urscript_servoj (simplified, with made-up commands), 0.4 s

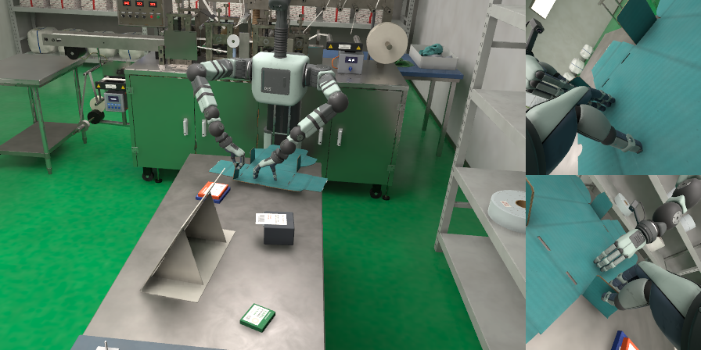R joints 100 26 44 88 13 -26 -110, 482 -77 869, 1 0 -100, -6 100 0, 0, tips 12 33 104, 16 44 105, 4 43 104, -10 41 101. L joints 85 29 56 91 20 -13 -117, 438 45 813, 0 -3 -100, 2 100 -3, 78, tips 16 8 104, 18 -82 105, 5 -83 105, -11 -84 102. Torso joints 786. Base. Camera 2410 543 1814, -87 -23 -44, -27 96 3
right: servoj([1.7440, 0.4530, 0.7611, 1.5373, 0.2292, -0.4549, -1.9158])
right: rq_move(255)
right: set_thumb([0.012, 0.033, 0.104])
right: set_index([0.016, 0.044, 0.105])
right: set_middle([0.004, 0.043, 0.104])
right: set_ring([-0.010, 0.041, 0.101])
left: servoj([1.4845, 0.5097, 0.9825, 1.5956, 0.3469, -0.2343, -2.0345])
left: rq_move(9)
left: set_thumb([0.016, 0.008, 0.104])
left: set_index([0.018, -0.082, 0.105])
left: set_middle([0.005, -0.083, 0.105])
left: set_ring([-0.011, -0.084, 0.102])
set_torso([0.786])
set_base([0.000, 0.000, 0.0000])

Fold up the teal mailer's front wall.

right: servoj([1.7305, 0.5022, 0.7254, 1.7186, 0.1989, -0.2991, -1.9229])
right: set_thumb([0.015, 0.053, 0.096])
right: set_index([0.017, 0.033, 0.101])
right: set_middle([0.004, 0.039, 0.103])
right: set_ring([-0.010, 0.039, 0.101])
left: servoj([1.4448, 0.5144, 0.9763, 1.5510, 0.3149, -0.2641, -2.0646])
left: rq_move(53)
left: set_thumb([0.013, 0.005, 0.105])
left: set_index([0.018, -0.083, 0.105])
left: set_middle([0.004, -0.083, 0.105])
left: set_ring([-0.010, -0.084, 0.102])
set_torso([0.785])
set_base([0.000, 0.000, -0.0001])
